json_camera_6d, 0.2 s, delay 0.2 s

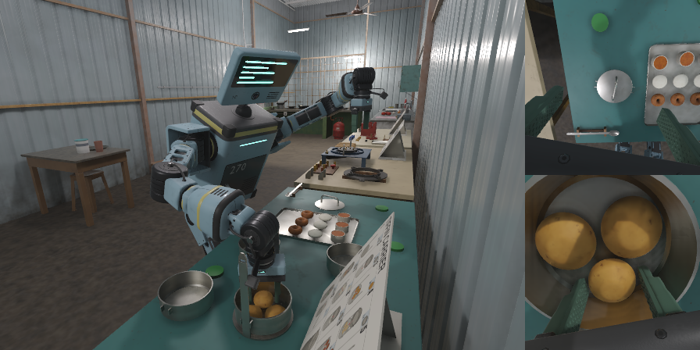R 2 314 740, 4 91 41, -100 3 2, 59. L 416 -200 1225, 3 96 28, -65 23 -72, 110. Base. Camera 534, -3 -96 -28
{"right": {"position": [0.002, 0.314, 0.740], "rotation": [-0.004, 0.414, -0.910, -0.999, 0.033, 0.019], "gripper": 0.059}, "left": {"position": [0.416, -0.200, 1.225], "rotation": [0.760, 0.158, -0.631, -0.650, 0.233, -0.724], "gripper": 0.110}, "base": [0.000, 0.000, 0.000]}

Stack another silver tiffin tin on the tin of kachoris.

{"right": {"position": [0.002, 0.308, 0.738], "rotation": [-0.004, 0.413, -0.911, -0.999, 0.033, 0.019], "gripper": 0.060}, "left": {"position": [0.416, -0.200, 1.224], "rotation": [0.760, 0.158, -0.631, -0.650, 0.234, -0.724], "gripper": 0.110}, "base": [0.000, 0.000, 0.000]}
